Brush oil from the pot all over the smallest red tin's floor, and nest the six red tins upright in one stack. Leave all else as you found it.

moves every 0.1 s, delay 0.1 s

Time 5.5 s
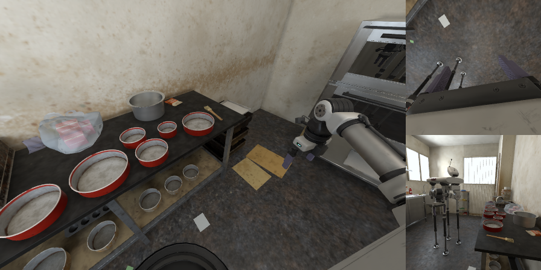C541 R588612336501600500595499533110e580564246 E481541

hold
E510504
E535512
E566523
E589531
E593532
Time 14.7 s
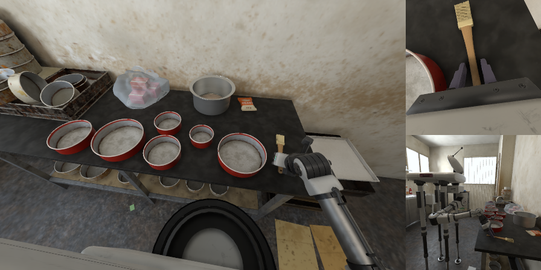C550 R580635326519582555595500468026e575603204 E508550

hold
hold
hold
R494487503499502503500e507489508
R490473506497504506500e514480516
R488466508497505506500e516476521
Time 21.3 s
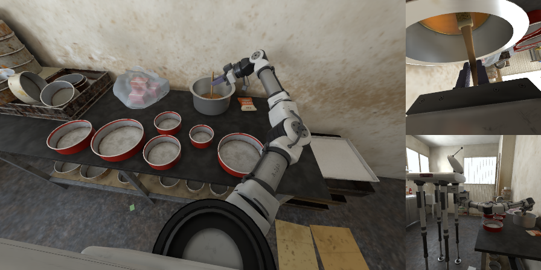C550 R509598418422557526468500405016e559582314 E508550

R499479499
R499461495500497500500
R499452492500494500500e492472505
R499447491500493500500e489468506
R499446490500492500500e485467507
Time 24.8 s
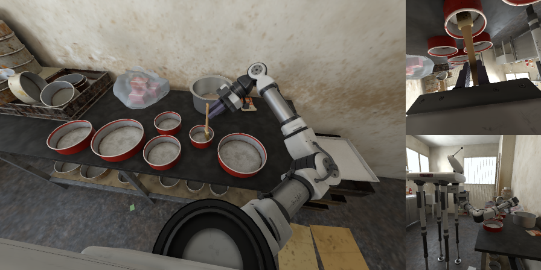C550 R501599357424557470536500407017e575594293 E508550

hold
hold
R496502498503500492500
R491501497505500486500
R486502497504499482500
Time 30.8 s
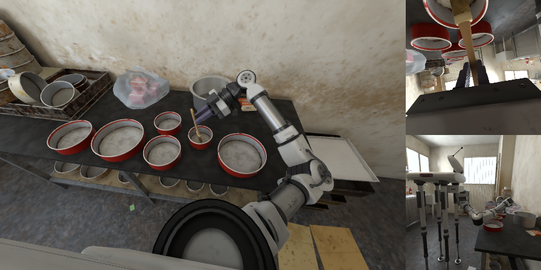C550 R489599350420553470537503407016e574601291 E508550

R510502516493500499500
R486501505497500501500e495498509
R472501496499500502500
R468501490
R470500485499500502500
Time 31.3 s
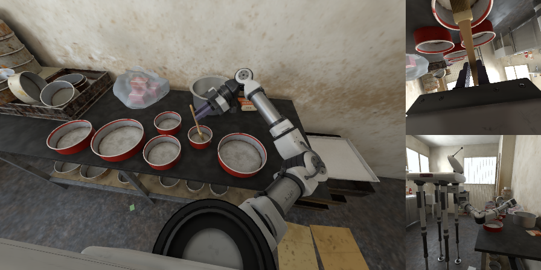C550 R487600354420549466536495407017e571598296 E508550

R478499484499500503500
R503498496
R527497509501502501500
R531497507505507502500e513499480
R522498499508512503500e517508467
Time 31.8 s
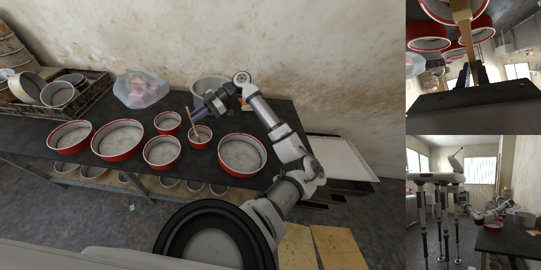C550 R487599352418547468534497406016e571601295 E508550

R515499498506515502500
R514501502502516501500
R514503504500516500500
R511503503500516501500
R497502499500516501500
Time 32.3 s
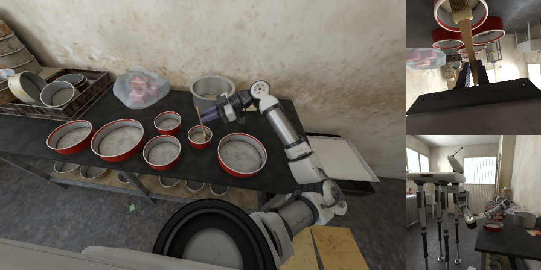C550 R495600353412547496507504400016e578606279 E508550

R482501496500516502500
R471500500500516503500e503504486
R467500507500516503500
R469500515500515503500
R477500519501516503500
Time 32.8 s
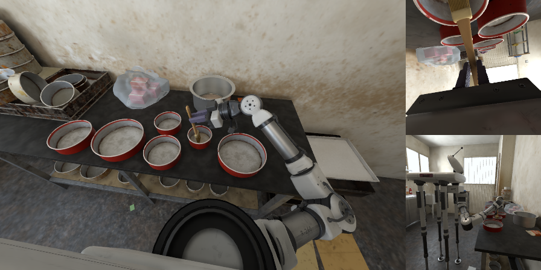C550 R483600354412543522478504403016e580608270 E508550

R504499510501516502500
R530497496501516501500
R542499486500514500500e510501449
R535502485500510500500e506503454
R511502493500505501500
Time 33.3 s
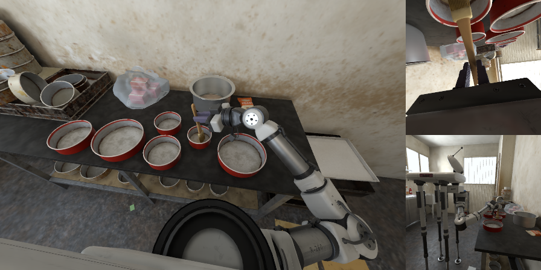C550 R492599354421540546452505413016e583608258 E508550

R487501501501502502500
R474501509501500502500
R471500515501500502500
R473500520501500502500
R481500519502500502500
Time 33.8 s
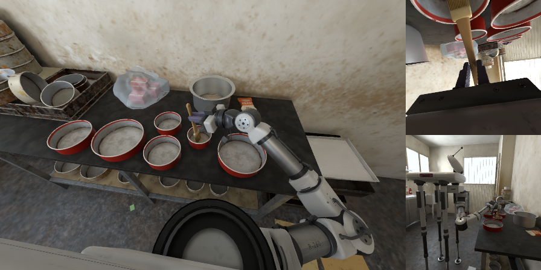C550 R483600358421537548449504414016e583608260 E508550

R504499503e500502498
R527498486e503507471
R539499478500500501500e502513457
R534501480
R511502490500500501500
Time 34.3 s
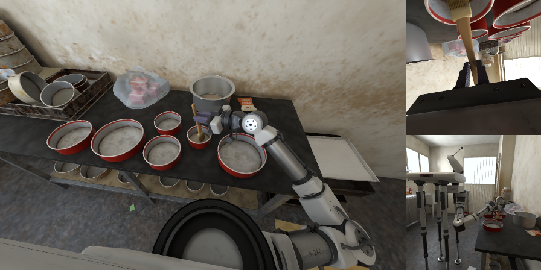C550 R492600355420534549449504414016e583611255 E508550

R487500500501500502500
R473501509501499502500
R471501515501500502500
R473500519501500502500
R481499518502500502500
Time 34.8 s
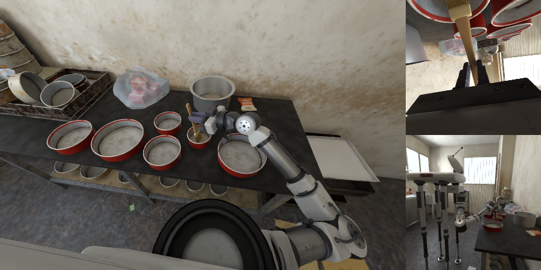C550 R483600358419532549449504414017e582612258 E508550

R504498503
R527497486e502508470
R538498479501500501500e501512458
R534502481
R511503490500500502500
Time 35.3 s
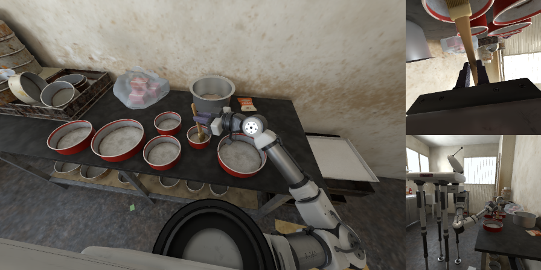C550 R491599355418529550449505414016e581615254 E508550

R487501500501500502500
R473500508501499502500
R471500514501500502500
R473500519501500502500
R479500520501500502500e497496528
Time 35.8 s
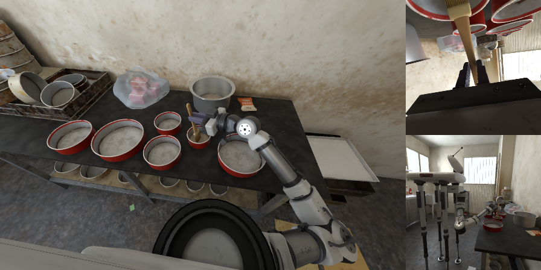C550 R483600357417525550449504414016e579618256 E508550

R496497512499500503500e499498512
R512492501497501503500
R513482496
R505474496501499499500
R502467498503497497500
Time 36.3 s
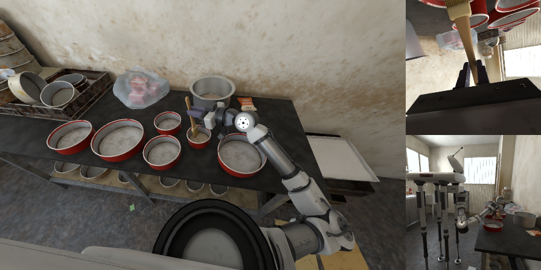C550 R483594361417524550449501414016e579615262 E508550

R505464501504496495500
R511477509505492491500
R515493516505489489500
R517502519504487489500
R518504519504486488500e496484526
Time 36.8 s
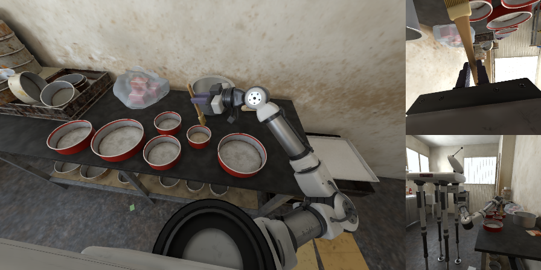C550 R488583365414532540462514408016e581606271 E508550

R520505518505486487500
R521506518505487487500
R521507517504488488500
R519506515504489489500
R515505511503491491500
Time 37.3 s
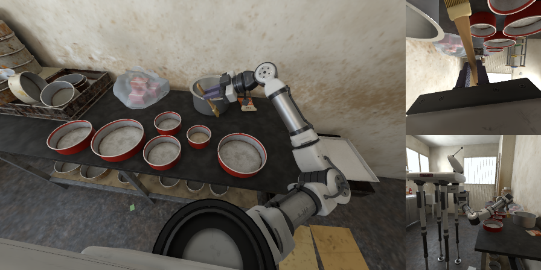C550 R499586374416549522490527404016e578598284 E508550

R510503507502494494500
R506501504501497497500
R503500502
hold
hold
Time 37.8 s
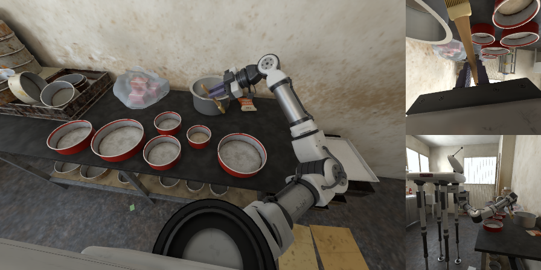C550 R503588377418555517500530404016e577594289 E508550

R504503495501497497500
R509506488502494494500
R515508482503491491500
R520509478504489489500e507491490
R523511476504488488500e508490488
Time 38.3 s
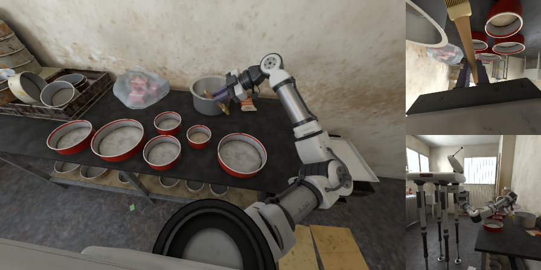C550 R508590372423563511513532406016e578593287 E508550

R524512475504487488500e508491486
R526513474504486488500
R527513474504487487500
R528513475504487487500
R530513475504487487500e507494484
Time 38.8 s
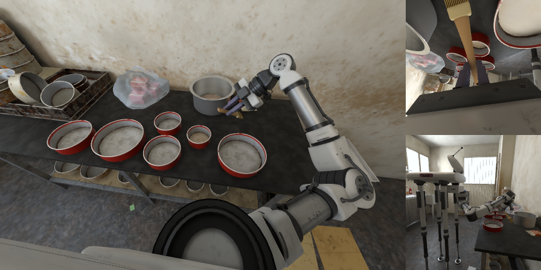C550 R521597358438578500541533415016e582589280 E508550

R532513476504487488500e510482477
R532513476504487488500e510477475
R534513476504487487500e509474473
R535514477504487487500e508471469
R536513478504487487500e506471469
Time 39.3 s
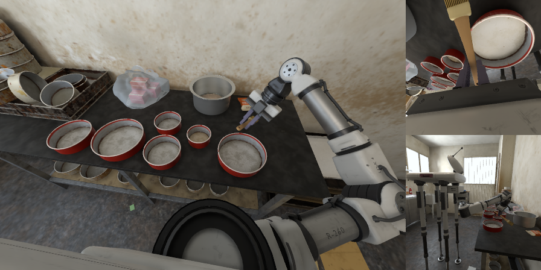C550 R539604345458591494568526431016e587580267 E508550

R537512478504487488500e504481472
R539513479504487488500e503483470
R540514480504487487500e502483469
R542519480505487487500e501493470
R542526481504488488500e501506470
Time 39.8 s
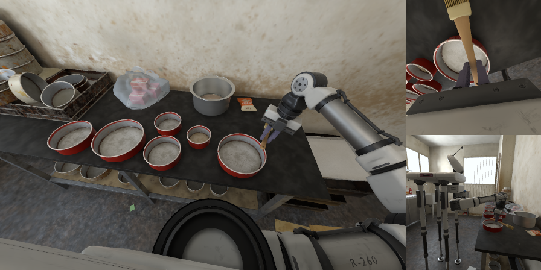C550 R560612334482598494587513452016e589570251 E508550

R534528486503491491500e500509478
R524525491502494494500
R518524493501496496500
R517524493501496496500
R516524494502496496500
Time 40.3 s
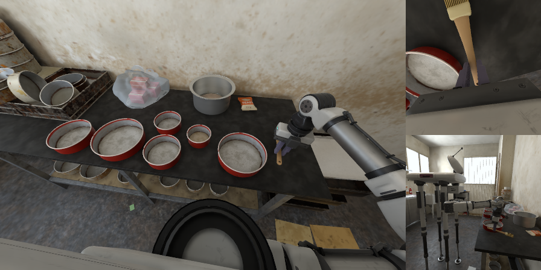C550 R575625327495600496593503464016e589573240 E508550

R514524495502497497500
R509519497
R504514498500500499500e501502498
R501508499
R500504500499500500517
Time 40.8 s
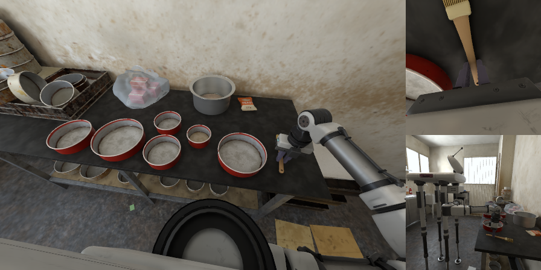C550 R580635325499600498595500468017e589578236 E508550

hold
hold
R500500500
hold
hold
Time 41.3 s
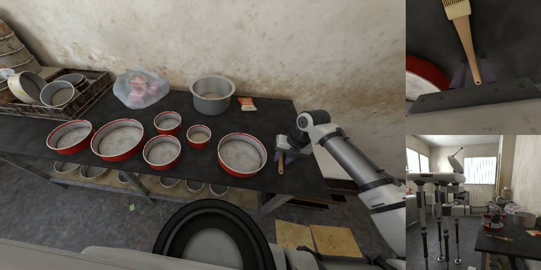C550 R580636325499600498595500468034e589578236 E508550

hold
hold
R500489500
R499477500
R496464500
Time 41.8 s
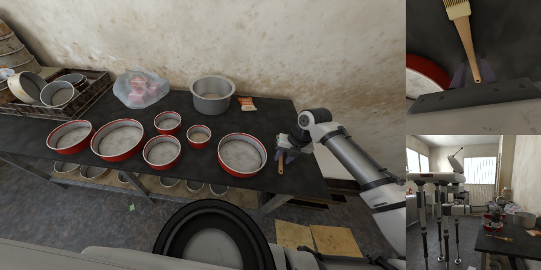C550 R580633325499600498595500468034e589578236 E508550

R490459501500498500500
R475465502500496499500e500480505
R460478503500494499500e500484510
R452488503500493498500e500489515
R449495504500492498500e500492520
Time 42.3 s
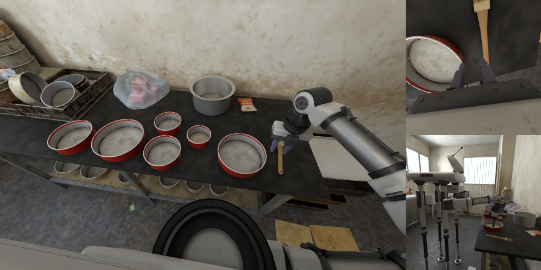C550 R567617326501600498597499474034e589569239 E508550

R448496504500492499500e500493523
R448496504500493499500e499493528
R449497503500493499500e498493530
R449497503500492499500e496492534
R448497504500492499500e494491538
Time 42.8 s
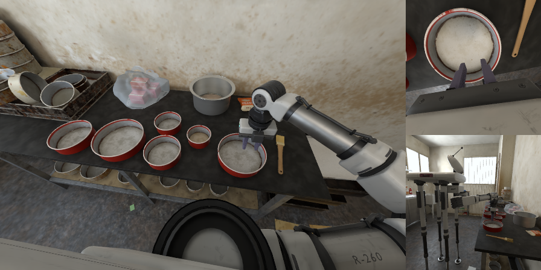C550 R539615328505600499599495488034e588565253 E508550

R448497504500492499500e491491542
R451498504500493499500e489492542
R456500503500494499500e488491538
R471506502500496500500
R487511501500498500500
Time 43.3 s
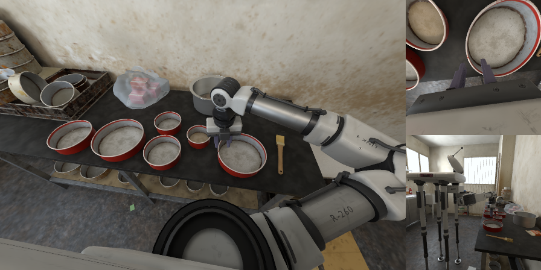C550 R514614330507600500600493501034e583559274 E508550

R496510501
R498505500
hold
hold
hold
R501508500
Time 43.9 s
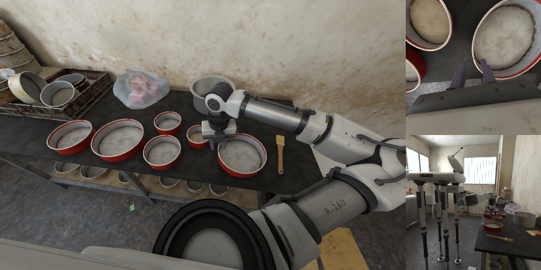C550 R512617330507600500600493502034e582561278 E508550

R501515500
R501520500
R501521501501499500500
R501519501
R501514500500500500500
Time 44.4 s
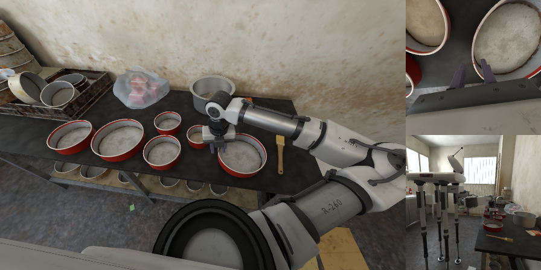C550 R512625330507600500600493502034e583565278 E508550

R500507499
hold
R500500500
R500500501500500500466
hold
